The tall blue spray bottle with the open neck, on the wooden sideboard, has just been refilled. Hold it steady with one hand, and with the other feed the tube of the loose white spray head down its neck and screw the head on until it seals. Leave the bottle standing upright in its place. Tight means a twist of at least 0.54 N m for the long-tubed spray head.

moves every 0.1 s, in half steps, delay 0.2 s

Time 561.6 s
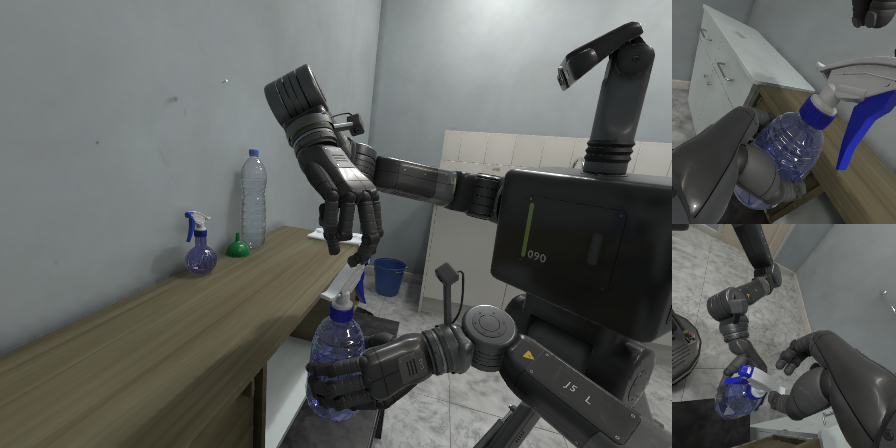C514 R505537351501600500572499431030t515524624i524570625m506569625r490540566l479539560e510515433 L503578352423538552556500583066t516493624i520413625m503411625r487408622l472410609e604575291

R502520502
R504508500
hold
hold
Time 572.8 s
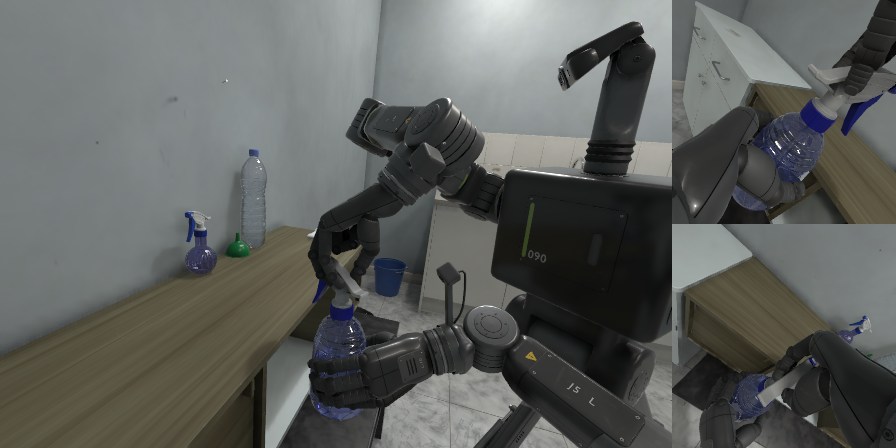C514 R505545351499600499403500525007t501537621i523551622m511566625r490543556l478541551e519491423 L504577353425538554559501581065t515494624i521415625m503412626r487408621l472409609e605575290

R502498502500500500500 Lt506455490l500503501
Rt522534485m498475489
L500496498500494500500
hold
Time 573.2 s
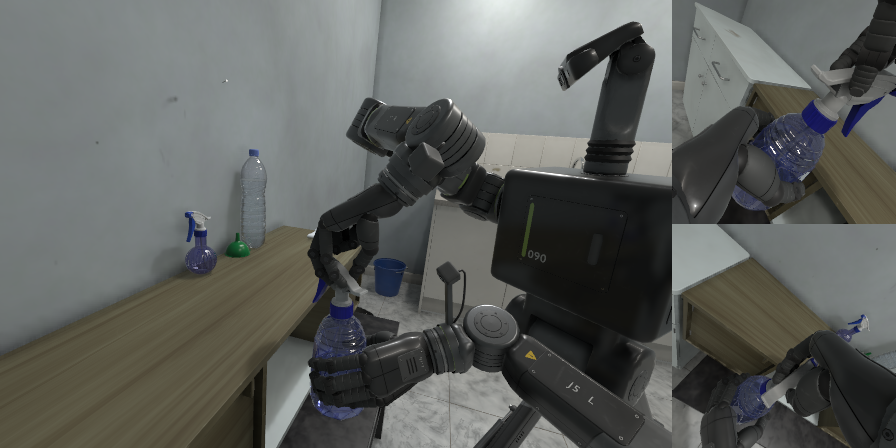C514 R505545350498600498403499523003t496538620i522546621m507567626r490543556l478541551e518491423 L504577354425539554558501581065t515494624i521415625m503412626r487408621l472409609e604575290

hold
R504498504505478494500t522531488i499496498m501478491
R504498504505450494500t520516497i501507502m501486495r500500503l501499502
R503498506502430496500t515496503i502520504m501499498r500497505l501498506
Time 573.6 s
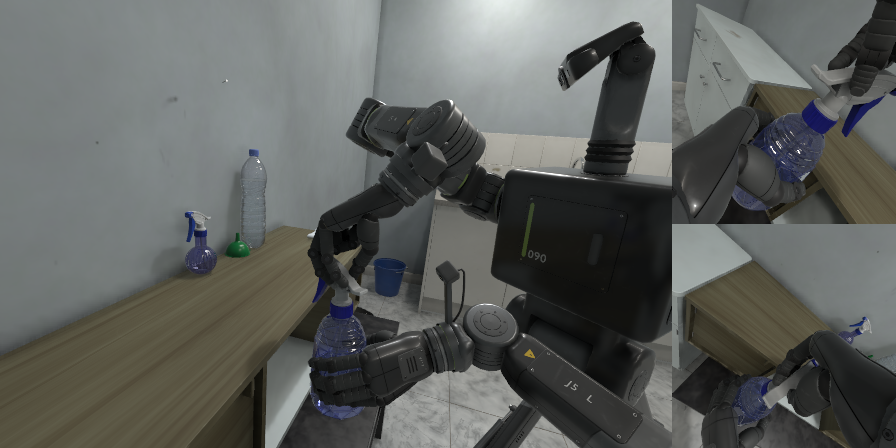C514 R505545350498600498402498522002t494538619i521544620m504567626r490543556l478541551e518491425 L504577354425539553558501581065t515494624i521415625m504412626r487408621l472409609e604575291

R503498506502426498500t515485504i503521503m500506499r500497509l500498505e483514567
R502498504500422500500t515484503i502520502m500506499r500498507l500499503
R502498500500422500500t513486502i500511501m500506500l500500502
R502498500500422500500t506495500i499504500m500502500
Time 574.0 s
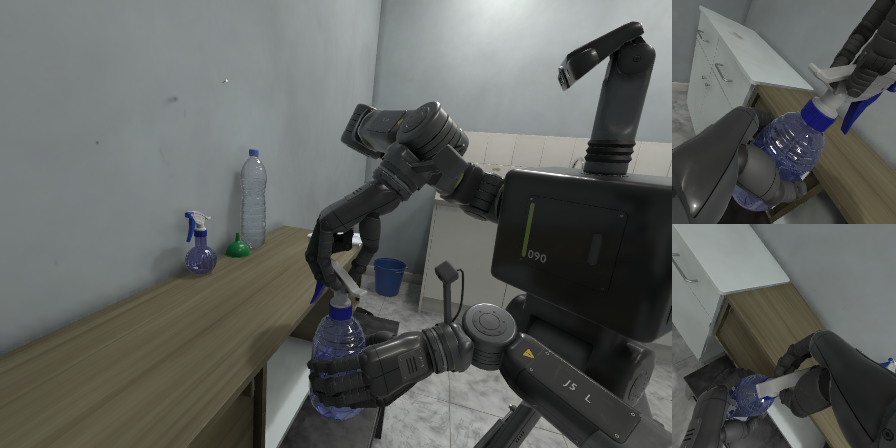C514 R505545351500600500403500475022t509529623i524565625m506568625r490540563l479539556e515494438 L503577353424539552557501582065t518493624i521414625m503412626r487409621l472410609e604575291

R502498500500426500500t501500500r500500501l500500502e491528553
R502496500498452500500t498502500i500499500m500499500l500500502
Rt498502500 L502496502500502500500
Lt501456490r501506501l501501500
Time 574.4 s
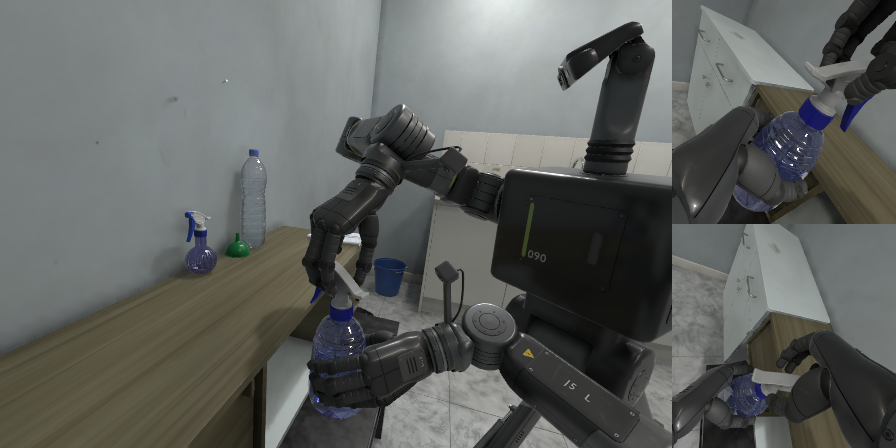C514 R505545351500600500429500430036t517521624i523571625m506572625r490540566l478539558e513499448 L503577353424539552556501583065t518493624i520414625m503412626r487409621l471411609e604575291

Rl501500501
hold
R502498504t500505500i500495500m500496500 Lt500455490r500504500l501500500
R503498508500500502500
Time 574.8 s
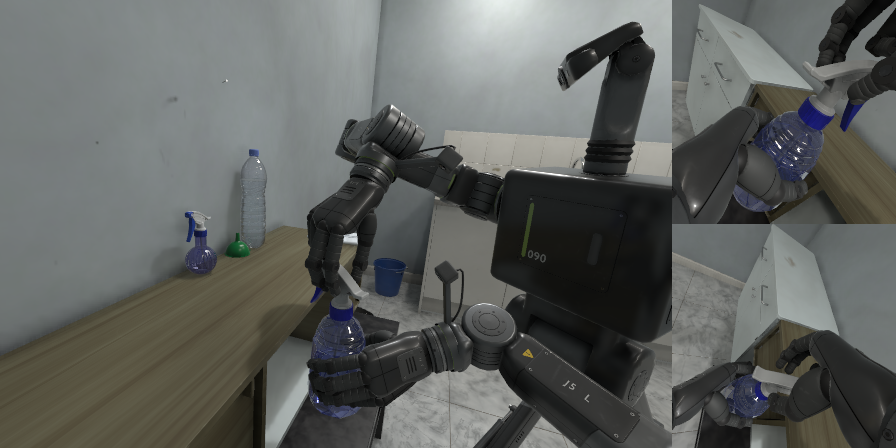C514 R505545351501600500431500427034t515522624i524571625m506571625r490540566l479539559e513500448 L503577354424539552557501582065t518493624i520414625m503412626r487409622l472411609e604575291

R505498511i500495500m500496500
Rt500504500i500495500m500496500
Rt500504500i500495500m500496500
R502496498502502500500t500504500i500495500m500496500
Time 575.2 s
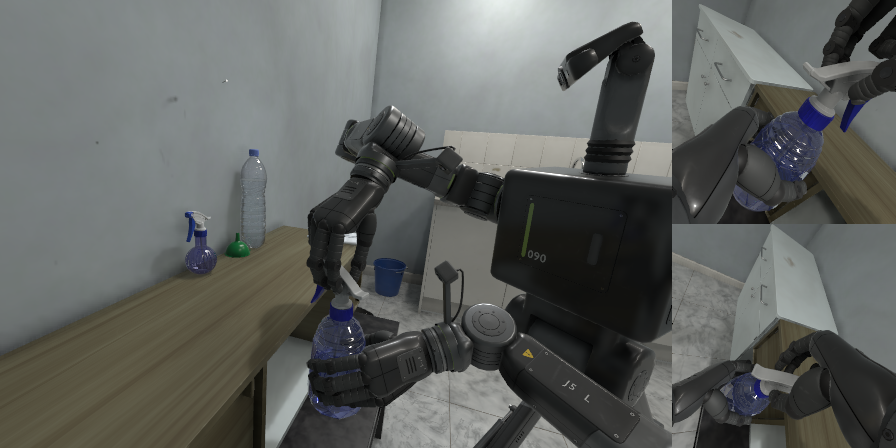C514 R505545352500600499431499427024t515527624i524566625m506567625r490540566l479539560e513500449 L503577354424539552557501582065t517493624i520414625m503412626r487408622l472410609e604575291

Rt500504500i500495500m500496500
Rt500504500i500500499m500496500
Rt500504500i500501499m500496500
Rt500504500i500501500m500496500
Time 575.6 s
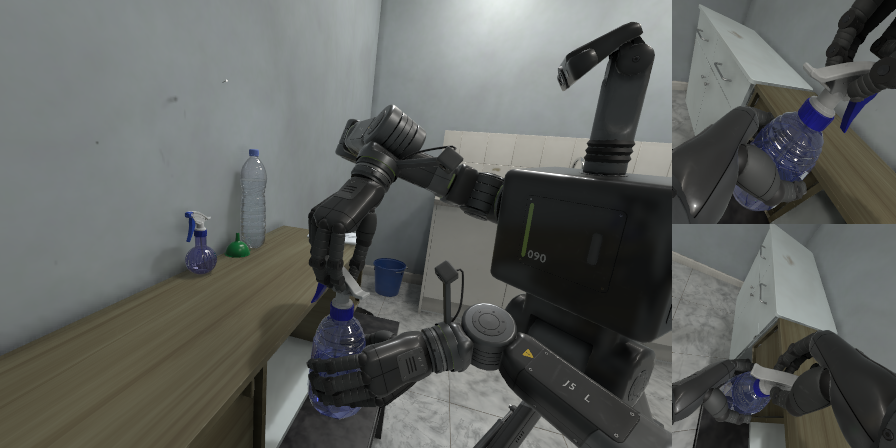C514 R505545352500600500431500428015t515532624i524561626m506562625r490540566l479539560e513499449 L503577354424539552557501582065t517493624i520414625m503412626r487408622l472410609e604575291

Rt500504500i500501500m500501500
Rt500507497i499497499m500496498
Rt502521492i498490497m499489495r500500498l500500498
Rt504532484i497483494m499482491r500500497 Lt500456490
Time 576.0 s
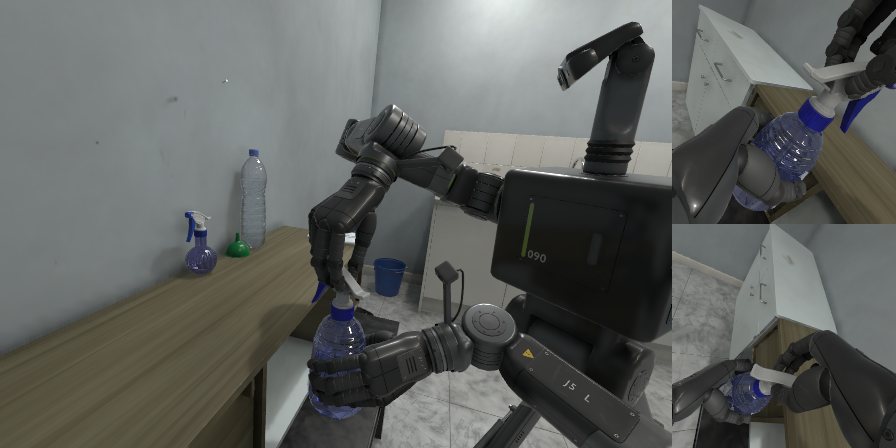C514 R505545352500600500431500428012t515535625i524563625m506562626r490540566l479539560e513499449 L503577354424539552557501582065t517493624i520414625m503412626r487408622l472410609e604575291

Rt505534482i497483493m499481490l500500497
Rt505534482i498483493m499481490r500500497 Lt500466495i500517499m501510499r501503500
Rr500500497l501501498 L502498500t500488500i500506500m500504500r500501500
Rt503534482i498485494r500500497l501501498 L502498500500502500500t500501500i500499500m500499500r500499500l500499500
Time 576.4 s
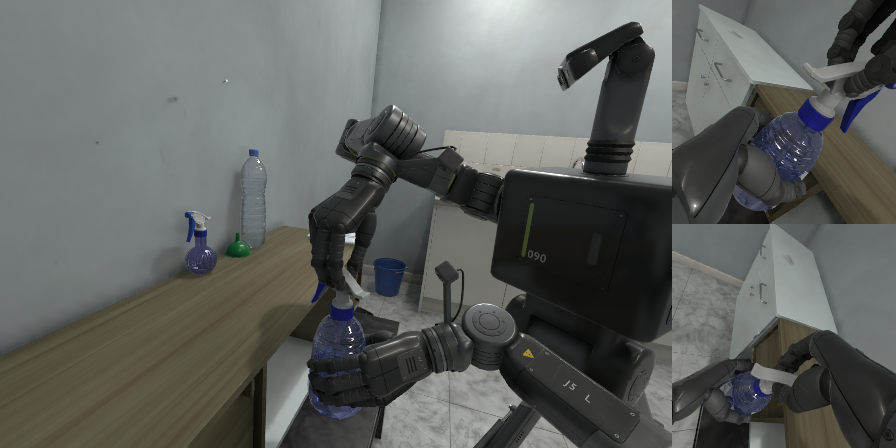C514 R505545352500600500431500428007t516537623i522560624m509560625r490540563l479539557e513500449 L503577354424539552557501582065t517493624i520414625m503412626r487408622l472410609e604575291

Rr500500497l501501498 Lt500501500i500499500m500499500r500499500
L502498500500502500500t500501500i500498500m500498500r500498500l500498499
Rt503534482m495481490r500501497l500500498 L502498500500502500500i500498500m500498500r500498500l500497499
L504498500500502500500t500504500i500495500m500495500r500494500l500495498
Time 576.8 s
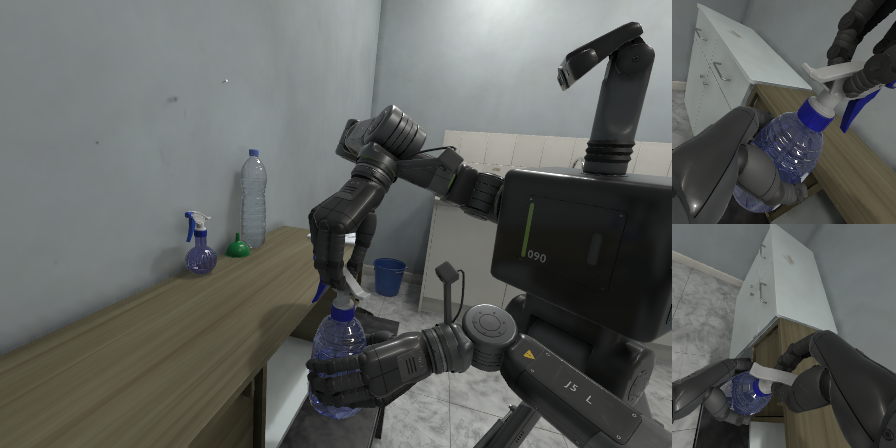C514 R505545352500600501431500428007t517537624i523560625m510560625r490540560l479540554e513499449 L503577354425538553558501582072t517497624i520412625m503410626r487407622l472409609e604575291

Rl500500498 L504498500500502500500t499509500i500490500m500489499r500491500l500491496
L502498500500502500500t499514499i501484498m501486499l501491495
Rr499501499l500501499 L502498500500502500500t499512499m501489500r500493500
L502498500500502500500i500493499l500494497
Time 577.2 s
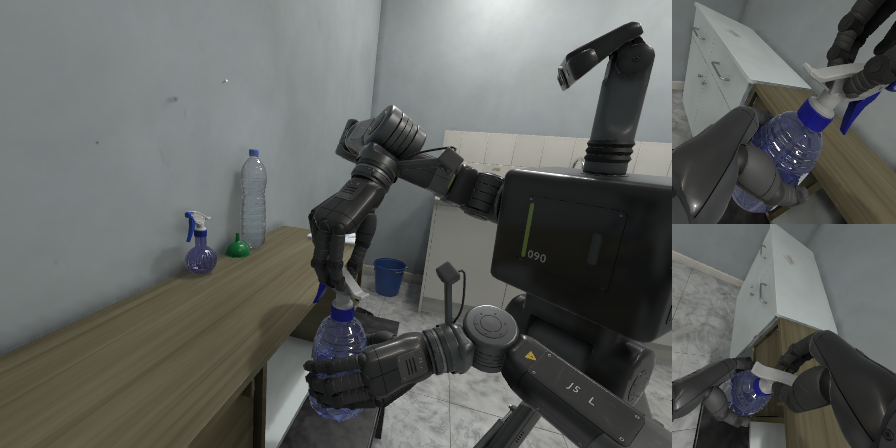C514 R505546352500600501431500428007t516537623i523560625m506560625r491541558l479540552e513500449 L503577354425538554559501581086t516504624i520403625m503402625r487399622l472403606e605575290

L502498500500502500500t500501499i500499500
Rr500501499l500501499 L506498499t500499500i500501501
L521494488
L541490474500498500500
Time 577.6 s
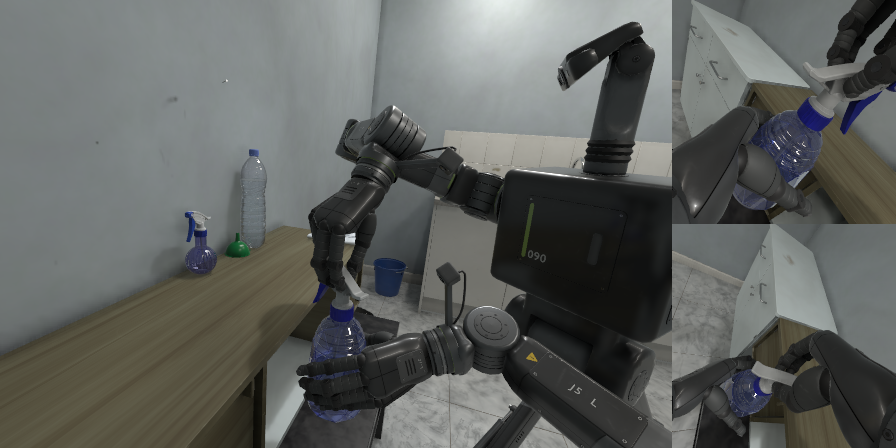C514 R505545352500600500431500428007t516537624i523560625m506559625r490541557l478541552e513500449 L503577354426538555560501580096t516512623i521394624m504393626r487394622l472397603e605574289

L558486461500496500500e550490463
L569484454500496500500e558484457
L573478453500496500500e565478454
Rt502533482r500501500 L573472453500496500500e569472456
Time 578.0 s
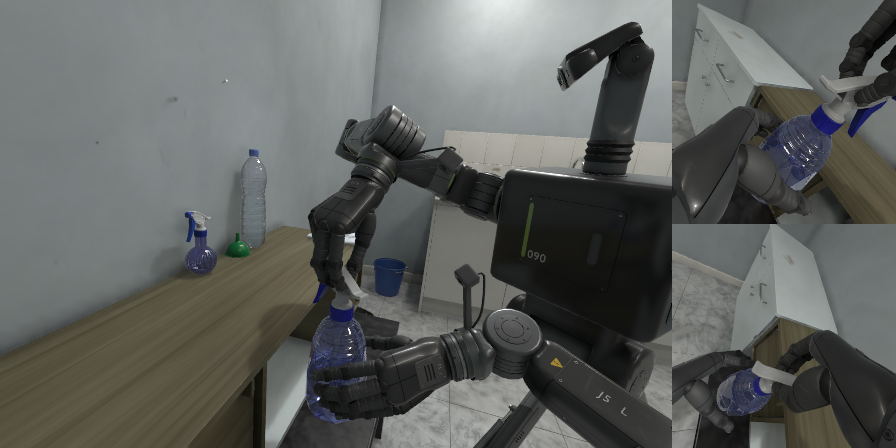C514 R505545352500600500431500428007t516537624i523560625m506559625r490542556l478542551e513500449 L512575348425539554559501581096t515512623i521394624m504393626r487394622l472396603e614573283

L564468458e564466460
L554468465e556468465
R502498502 L532478479
L513490493
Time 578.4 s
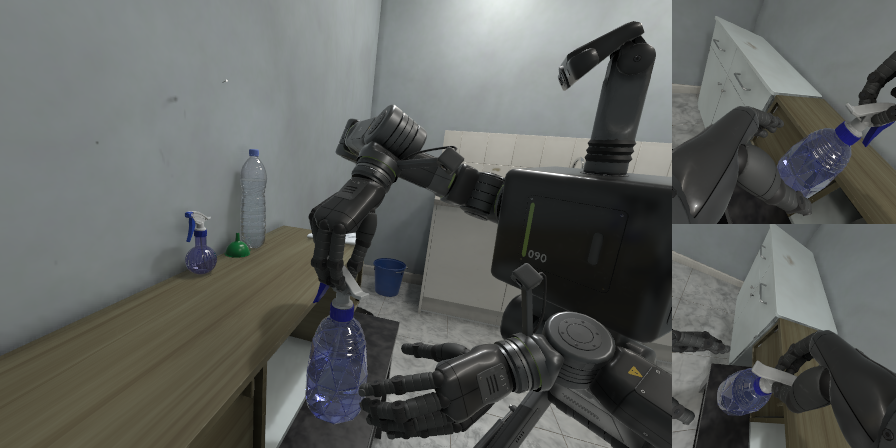C514 R505545352500600500431500428007t516537623i523560625m506559625r490543556l478542551e513499449 L525570338424539552557501582096t515512623i521394624m504393626r487394622l472396603e627567275

hold
hold
hold
hold
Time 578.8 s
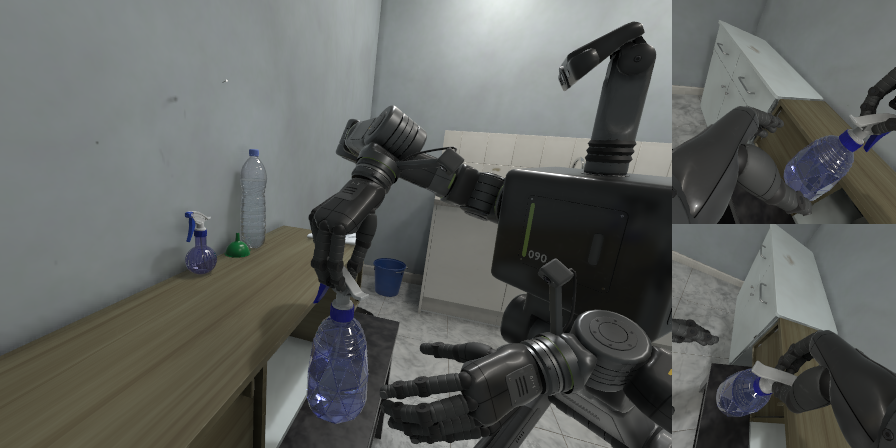C514 R505546352500600500431500428007t516538623i523560625m506559625r490543556l478542551e513500449 L528569336424539553557500582096t515512623i521394624m504393626r487394622l472396603e629566274

hold
L502498502
hold
Rt501533483
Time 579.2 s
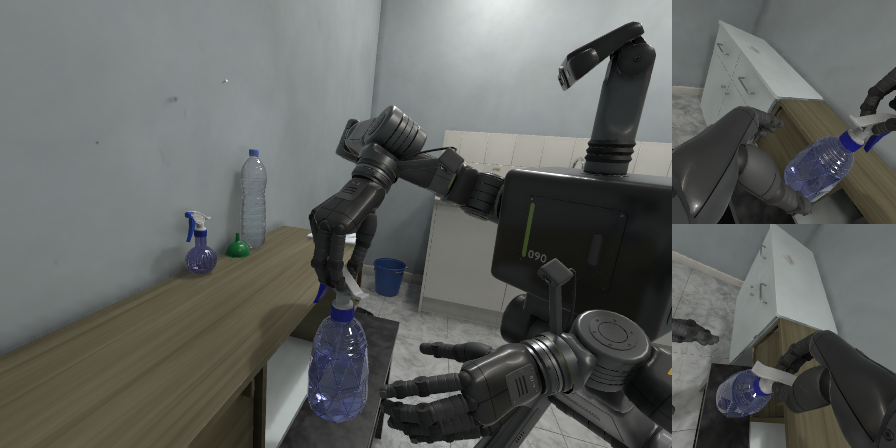C514 R505546352500600500431500428007t516538623i523560625m506559625r490543556l478542551e513500449 L528568336424539553557501582096t515512623i521394624m504393626r487394622l472396603e629566274

hold
hold
hold
hold
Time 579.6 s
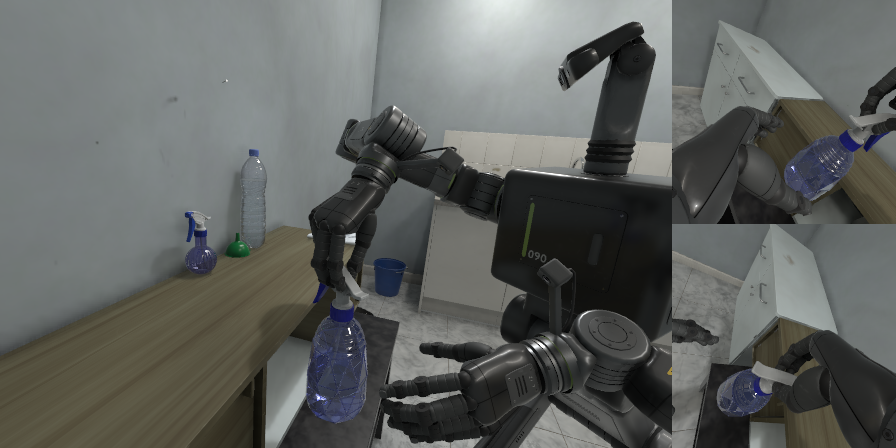C514 R505546352500600500431500428007t516537623i523560625m506559625r490543556l478542551e513500449 L528568336424539553557501582096t515512623i521394624m504393626r487394622l472396603e629566274

hold
hold
hold
hold
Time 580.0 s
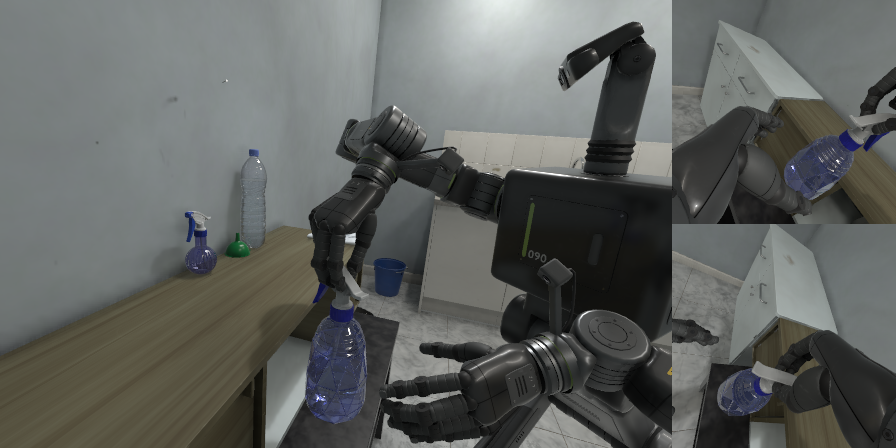C514 R505546352500600500431500428007t516537623i523560625m506559625r490543556l478542551e513500449 L528568336424539553557501582096t515512623i521394624m504393626r487394622l472396603e629566274

hold
hold
R501468510498502500500
R500446524498504500500
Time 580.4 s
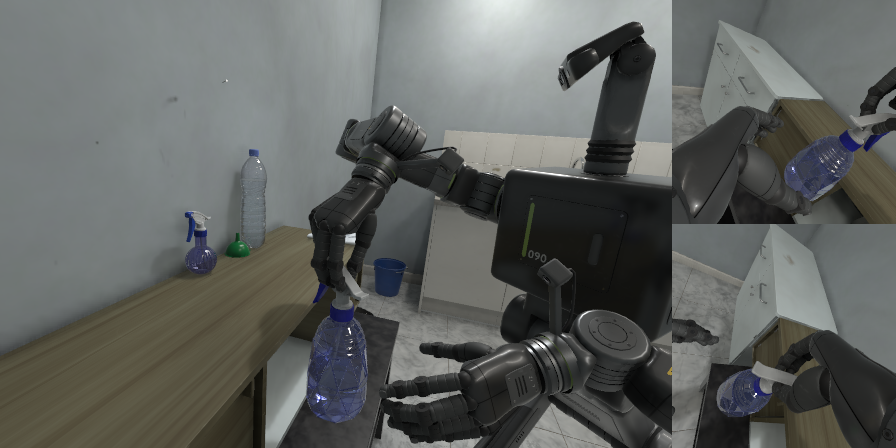C514 R505546352500600500431500428007t516537623i523560625m506559625r490543556l478542551e513500449 L528568336424539553557501582096t515512623i521394624m504393626r487394622l472396603e629566274

R495446554500510500500 L502498502
R494464584502518500500e515486570
R490482605500524500500e520496586
R489490611500526500500t500533483e523504595
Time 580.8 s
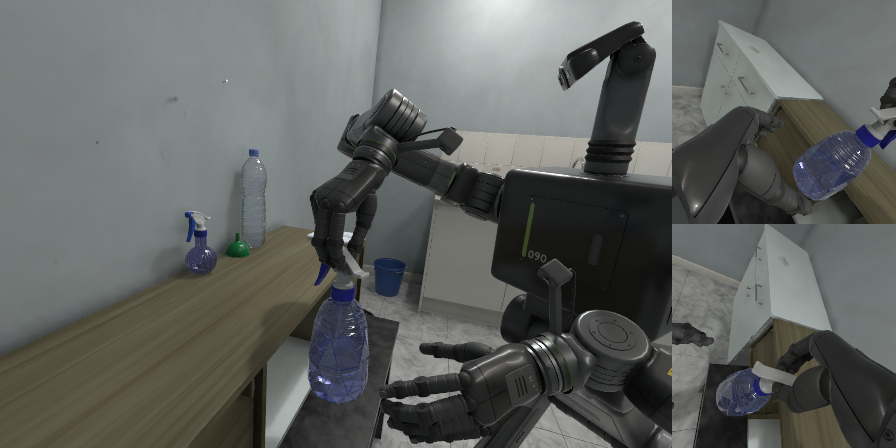C514 R504538359500600500427500432007t516537623i523560625m506559625r490543556l478542551e515497457 L528569336424539553557501582096t515512623i521394624m504393626r487394622l472396603e629566274

R489498613500526500500
R489496611500528500500
R489498611502528500500
R489496611502526500500
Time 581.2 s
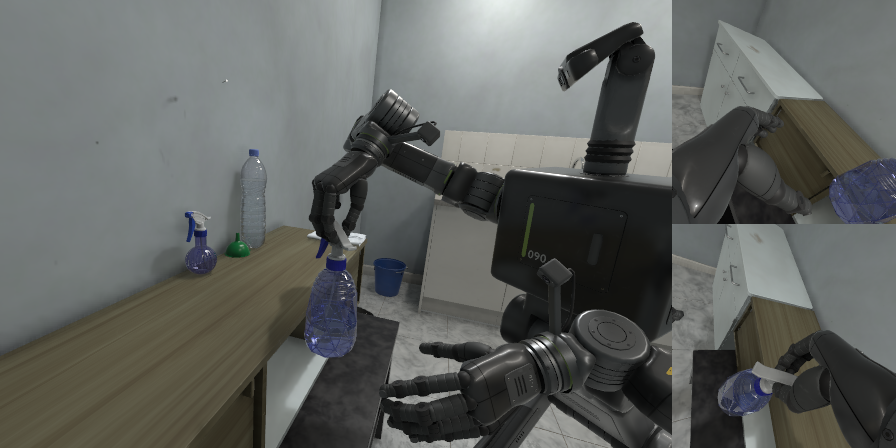C514 R502537381499600499416499446007t515537623i523560625m506560625r490543556l478542551e520500476 L528569337424539553557501582096t515512623i521394624m504393626r487394622l472396603e629566274

R489496611502526500500
R489496609500526500500e549526577
R489496609500528498500
R489496609500526500500
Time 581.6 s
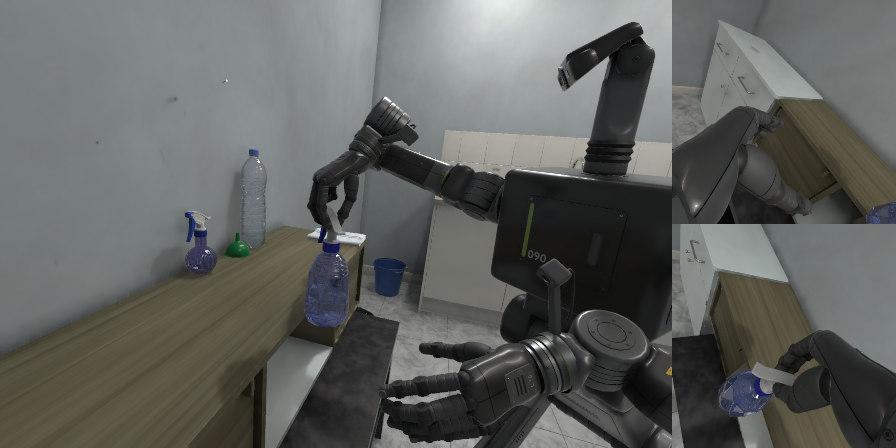C514 R499537404499600500407499462007t515537623i523560625m506560625r490543556l478542551e529506493 L528569337424539553557501582096t515512623i521394624m504393626r487394622l472396603e629566274

R489498609502526500500
R489496609502526500500
R489496607502526500500
R489496607502526500500
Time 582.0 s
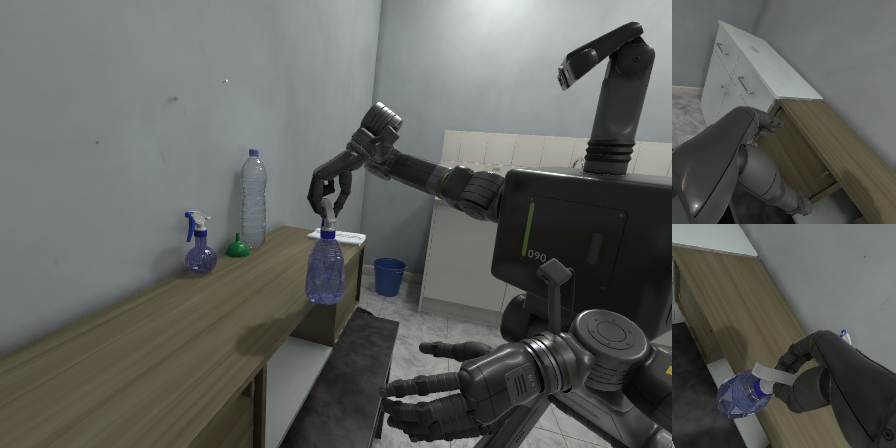C514 R497537427500600499402499481007t515537623i523560625m506560625r490543556l478542551e540515506 L528569337424539553557501582096t515512623i521394624m504393626r487394622l472396603e629566274

R489496607502528500500
R489496607500528500500
R489498607500526500500
R489498607502526498500e548540523
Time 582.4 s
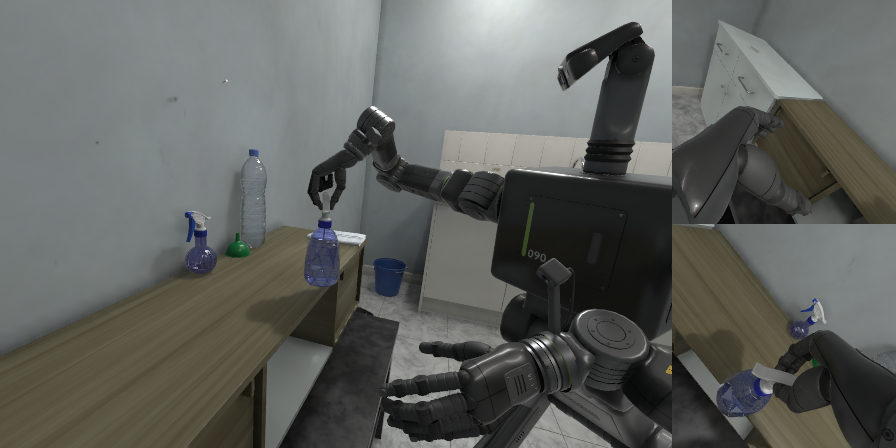C514 R495537449499600499400499500007t514537623i523560625m506560625r490543556l478542551e551524515 L528568337424539553557501582096t515512623i521394624m504393626r487394622l472396603e629566274

R487496607502526500500e537538514
R487496607502528500500
R487496609502528500500
R489496607502526500500
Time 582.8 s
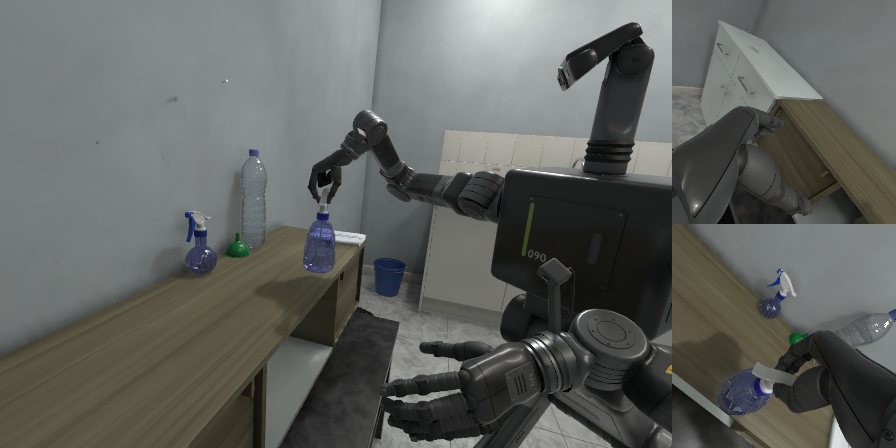C514 R492538472500600499402500518007t514537623i523560625m506560625r490543556l478542551e560532519 L528569337424539553557501582096t515512623i521394624m504393626r487394622l472396603e629566274

R490496605502526500500
R490498598502524500500
R490504579502520500500e518518504
R492514562500514500500
